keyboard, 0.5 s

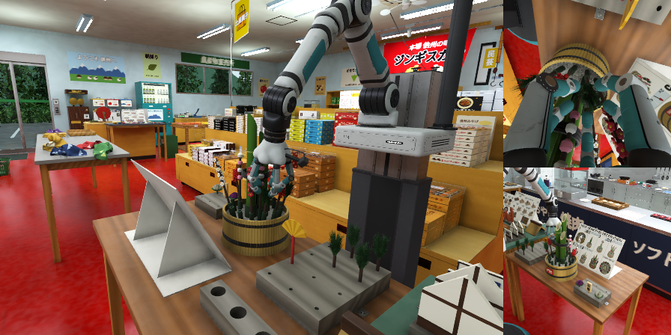R 53 230 779, -7 97 23, -99 -9 7, 48, tips 0 -30 146, 30 -10 146, 20 27 147, -19 26 146, -29 -9 146. Base. Camera 1190, 0 22 98, 100 -2 0

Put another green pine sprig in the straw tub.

> d1 r24 s5 middle 0 -1 0
